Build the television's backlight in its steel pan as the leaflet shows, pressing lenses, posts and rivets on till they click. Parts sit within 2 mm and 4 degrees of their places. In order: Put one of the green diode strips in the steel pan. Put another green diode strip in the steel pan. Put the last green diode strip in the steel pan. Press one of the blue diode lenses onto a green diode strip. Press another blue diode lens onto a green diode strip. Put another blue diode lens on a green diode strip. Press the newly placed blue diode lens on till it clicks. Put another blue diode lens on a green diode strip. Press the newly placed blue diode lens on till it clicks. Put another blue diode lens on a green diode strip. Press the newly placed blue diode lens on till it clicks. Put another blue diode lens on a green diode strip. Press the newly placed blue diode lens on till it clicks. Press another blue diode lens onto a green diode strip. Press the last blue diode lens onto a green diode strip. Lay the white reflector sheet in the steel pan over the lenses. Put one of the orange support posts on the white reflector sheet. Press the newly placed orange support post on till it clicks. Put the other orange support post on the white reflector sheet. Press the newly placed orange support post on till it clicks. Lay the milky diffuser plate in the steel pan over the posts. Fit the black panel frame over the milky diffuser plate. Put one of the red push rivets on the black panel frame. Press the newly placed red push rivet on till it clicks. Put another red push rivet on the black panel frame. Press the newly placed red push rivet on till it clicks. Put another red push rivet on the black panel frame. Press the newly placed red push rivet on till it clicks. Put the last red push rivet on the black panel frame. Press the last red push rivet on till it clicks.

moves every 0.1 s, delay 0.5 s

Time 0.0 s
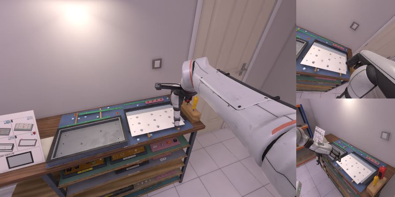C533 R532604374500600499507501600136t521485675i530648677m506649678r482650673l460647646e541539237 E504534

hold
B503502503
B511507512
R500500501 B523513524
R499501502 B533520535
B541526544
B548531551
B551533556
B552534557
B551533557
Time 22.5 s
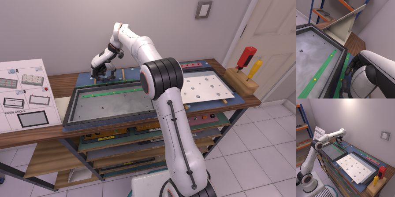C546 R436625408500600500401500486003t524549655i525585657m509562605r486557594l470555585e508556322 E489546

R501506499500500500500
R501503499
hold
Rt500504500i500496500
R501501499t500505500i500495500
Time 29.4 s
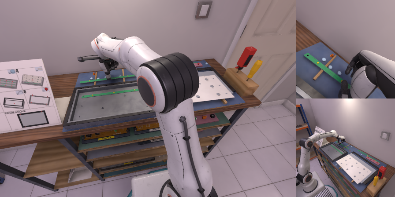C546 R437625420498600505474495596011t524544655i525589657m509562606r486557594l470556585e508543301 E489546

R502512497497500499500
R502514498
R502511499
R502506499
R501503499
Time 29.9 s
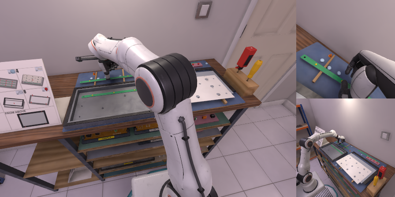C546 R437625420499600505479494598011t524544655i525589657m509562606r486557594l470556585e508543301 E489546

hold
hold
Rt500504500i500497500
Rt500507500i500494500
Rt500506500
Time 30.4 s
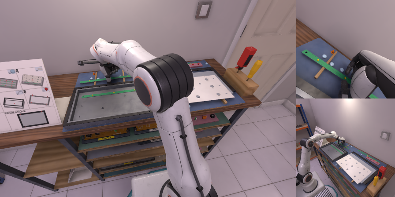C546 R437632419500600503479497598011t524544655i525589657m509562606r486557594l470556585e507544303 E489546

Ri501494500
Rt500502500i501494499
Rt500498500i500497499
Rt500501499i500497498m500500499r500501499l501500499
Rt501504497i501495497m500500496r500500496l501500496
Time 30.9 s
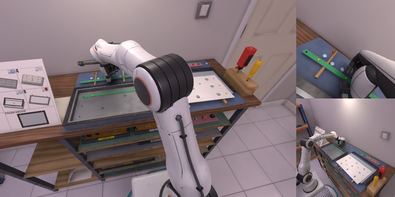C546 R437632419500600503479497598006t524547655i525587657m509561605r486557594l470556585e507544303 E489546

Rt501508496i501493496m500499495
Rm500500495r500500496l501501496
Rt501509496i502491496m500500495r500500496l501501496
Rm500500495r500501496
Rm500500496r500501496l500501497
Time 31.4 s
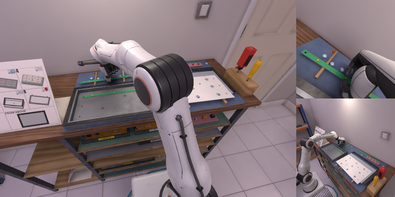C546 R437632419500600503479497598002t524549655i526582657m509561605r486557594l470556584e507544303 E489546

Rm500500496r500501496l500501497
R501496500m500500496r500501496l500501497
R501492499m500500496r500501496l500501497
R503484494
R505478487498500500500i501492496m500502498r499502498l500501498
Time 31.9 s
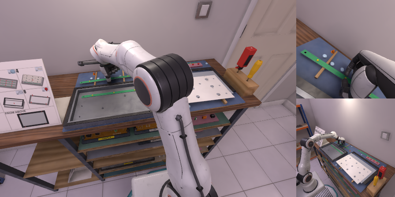C546 R437632419500600503479497598001t525549655i526582657m509561597r486557587l470557578e507544303 E489546

R508478474497500499500
R512482463495500499500
R514488456494500499500m500501499r500502499
R516493454493500498500
R516497452493500498500
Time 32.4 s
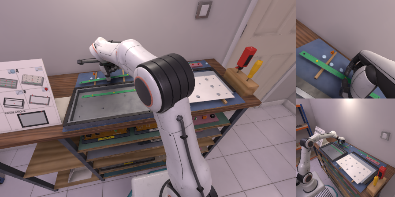C546 R438629418500600503479497598001t524549655i526582657m509561591r486558581l469559574e508543301 E489546

R515499452493500498500
R515500452492501498500
R515500453492501498500
R515501453492500498500
R515504452492500498500
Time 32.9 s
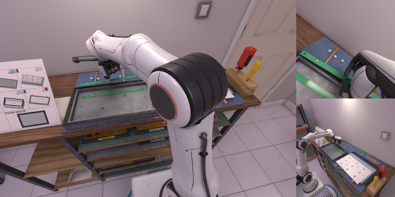C546 R444621399501600495479505598003t524549655i526582657m509564589r486561580l469559572e516536288 E489546

R515508454493500498500
R514512459493500498500
R510516471494500499500
R506519482496500499500
R503513492
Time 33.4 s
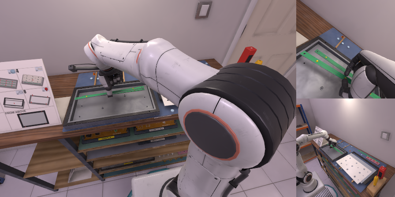C546 R451621373503599483481517597003t524549655i526582657m509564589r486561579l469559572e526533273 E489546

hold
hold
hold
hold
hold
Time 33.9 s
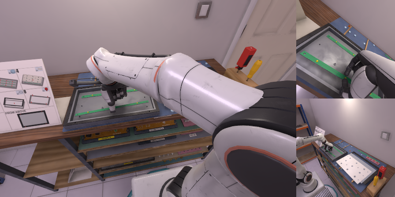C546 R457628354505597475481526595003t524549655i526582657m509564589r486561579l469559572e533532265 E489546

hold
R501500500
hold
hold
hold
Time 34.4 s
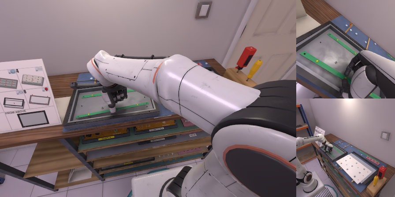C546 R457629353506596474481527595003t524549655i526582657m509564589r486561579l469559572e533532265 E489546

R501499500500502502500
R501498501499504503500
R502498501499503502500
R501499500500501501500
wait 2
R501502500
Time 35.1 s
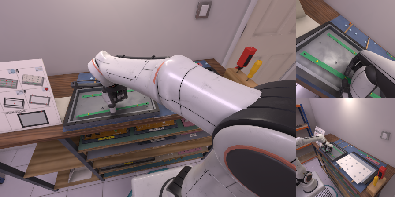C546 R457629353504596473483527595003t524549655i526582657m509564589r486561579l469559572e533532265 E489546

R501505500500500501500
R501505500
R501503500
hold
R501500500t502507497i501494497
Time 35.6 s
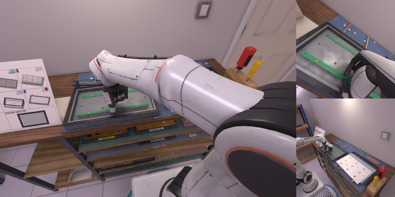C546 R457629353502596473484527595003t524549655i526582657m509564589r486561579l469559572e533532265 E489546

Rt500502499i500498499
Rt500499500i500501500
Rt500498500i500502500
hold
Rt500499500i500503500m500499503r500499502l500499502
Ri499503500m500499508r500498506l501498505
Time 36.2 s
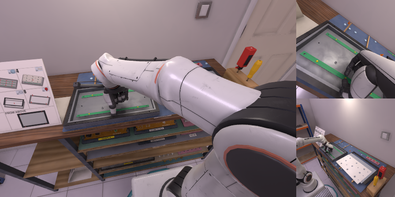C546 R457631353501596473484527595003t525549655i526582657m509564589r486561579l469559572e533532265 E489546

R501497500m500499508r500498505l502496506
R501494501t500499500i499502499m500500509r500498509l501498507
R500489502t500497500i500503499m500500503
R500486502m500500503r500499507l500500505
R501490501i500502500m500500503r500500503
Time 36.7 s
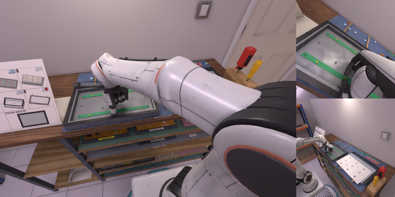C546 R457631353501596473484527595006t524547655i526584657m509564590r486561580l469559573e533532265 E489546

Rr500500502
Rm499500503r500500501l501500501
Rm499500503
R502498501500501500500t500504500i500497500
R508490508501503500500t500505500i500495500
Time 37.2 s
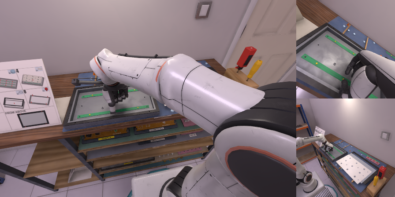C546 R457627354501596473484527595010t524545655i525589656m509563600r486557591l469556582e533532265 E489546

R516483517501505500500m500500501
R525484527502507501500t500501499i500498499m501500500r500500499
R531491534502509501500t500499500i500498500m500500501r499500500
R534495538503510500500i500498499
R534498538503511500500t501502499i501495498m500500497r500500498l500500498
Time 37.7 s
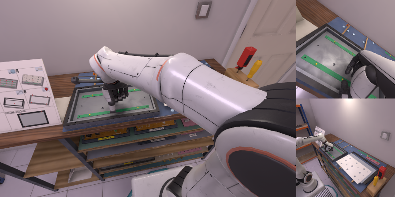C546 R457626354501596473485527595010t524545655i525590657m508562605r486557594l470555584e533532265 E489546

R534498538504511500500t500501500i500499500m500501500r501500500l500500501
R535500538504511499500t500504499i500497499m500500498r500500498l500500499
R534500537504511499500t499500501i499502501m500500502r500500501l500500501
R535500538504511499500i500501501r500500501
R535499539504511499500l501500501
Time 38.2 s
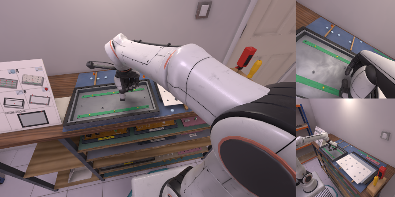C546 R470620370496597476498524597005t524548654i525585657m509562605r485557593l470555584e532532266 E489546

R534500538504511499500t500499500
R534500537504511498500
R534500537504511498500
R533500538504511499500
R533500538504511499500
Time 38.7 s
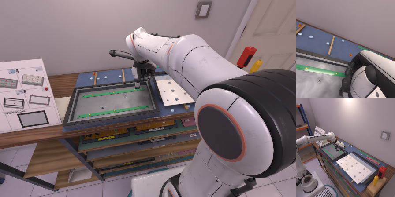C546 R489620391491598483518519597002t524550654i525584656m509562605r486557593l469555584e529533273 E489546

R534499538504511498500
R533499537504511498500
R533500537504511498500
R533500538504511498500
R533500538504511498500
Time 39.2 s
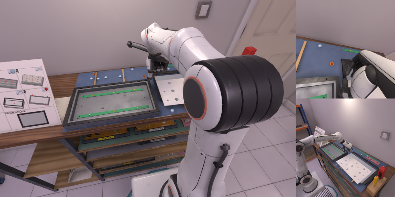C546 R507620412489599490538514592003t524549654i526585657m509562605r486557594l470555584e527535286 E489546

R533500537504510498500
R533500538503511498500
R532501538503511498500
R531505537503510497500
R529508534504510497500
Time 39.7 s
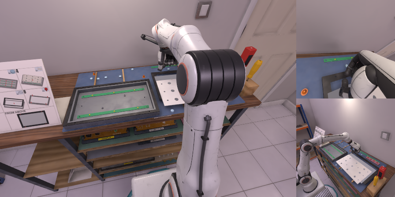C546 R525621433490599497556508582003t524549654i526585657m509562605r486557594l470555584e528540303 E489546

R521513525503508498500
R514515516502505499500
R506510508
hold
hold
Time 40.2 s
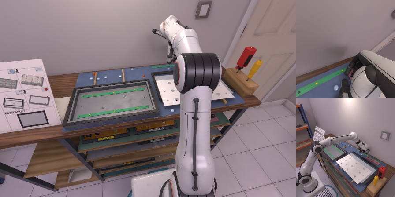C546 R543622454493600502571503570003t524549654i526585657m509562605r486557594l470555584e530552322 E489546

R499499499501500499500
hold
hold
hold
hold
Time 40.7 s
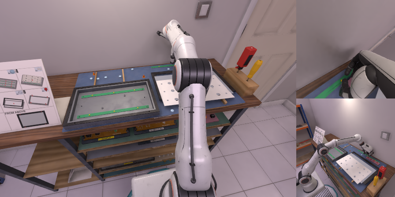C546 R551628462495600505577501564003t524549654i526585657m509562605r486557594l470555584e531560330 E489546

R500498499
R499498498
hold
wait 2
R499506499
R499512498
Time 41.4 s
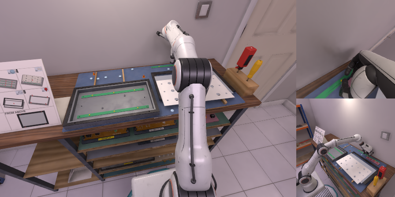C546 R550627463496600506577500564003t524549654i526585657m509562605r486557594l470555584e531559330 E489546

R499513498
R500509499
R500506499
R500504499
hold
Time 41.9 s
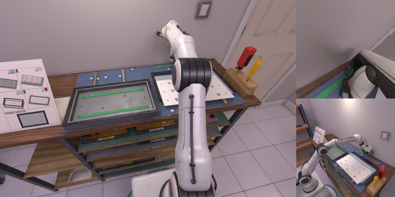C546 R550628462496600506577500564003t524549654i526585657m509562605r486557594l470555584e531559330 E489546

hold
Rt500503500i500497500
Rt500505500i500495500
Ri500495500
Rt500504500i500495500
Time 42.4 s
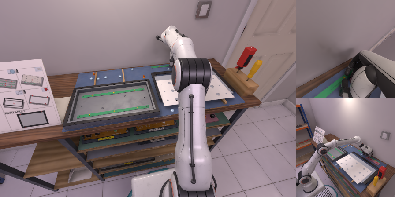C546 R550634462496600506577499564003t524549654i526585657m509562605r486557594l470555584e531559330 E489546

Rt500503500i501495500
Rt500503500i501495500
Rt500503500i500496500
Rt500499500i500499500
Rt500502498i500498498m500500499r500500499l500500499
Rt501502498i501497498m500500496r500500496l500500496
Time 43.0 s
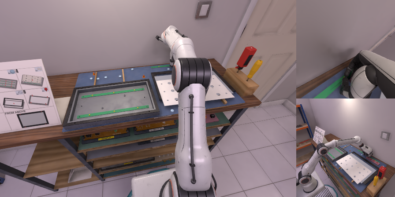C546 R550634462496600506577499564000t524554655i526579657m509562605r486557594l470555584e531559330 E489546

R499499499t501503499m500500495l501500496
R492499497m500500495r500500496l501501496
R484499495m500500495r500500496l501501497
R479499493t500502499i500498499r500501497l500501497
R478500493r499501498
R476500493
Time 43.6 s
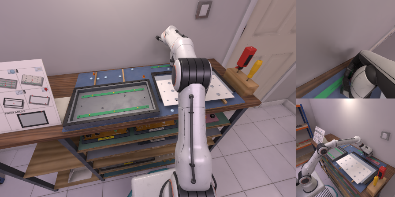C546 R550634462496600506577500564000t524555654i527576656m509562602r486557591l470556582e531559330 E489546

R477500493
R477500492500499501500
R478500492500498501500
R477500492499497500500
R477500491499497500500
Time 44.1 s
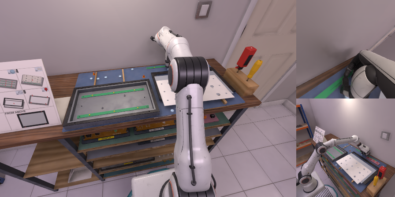C546 R540634460496600506577499564000t524555655i527576657m509562597r486558586l470557578e528557328 E489546

R478500491500497500500
R479500491500497500500
R478500492i500497499r500501499
R477500493t501503499m500501499
R477500493500499501500m500501498r500501498l500501499
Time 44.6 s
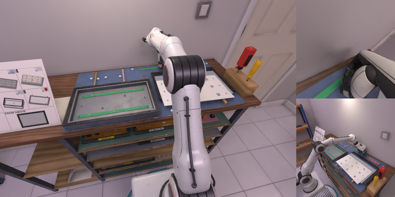C546 R528634456496600506575499566000t524555655i526576657m509562597r486558586l470557578e524555325 E489546

R478500492r500501498
R479500489
R480500487499500500500
R483500486
R487500487t501502499
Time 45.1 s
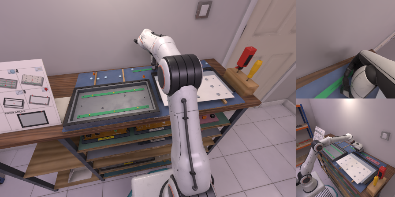C546 R515634452496600506573499569000t524555655i526576657m509562596r486558586l470557577e520553322 E489546

R493500492t500501500i500499500
Rt500499500i500501500
Rt500498500i500502500
Rt500497500i500503500
Rt500496500i499504500
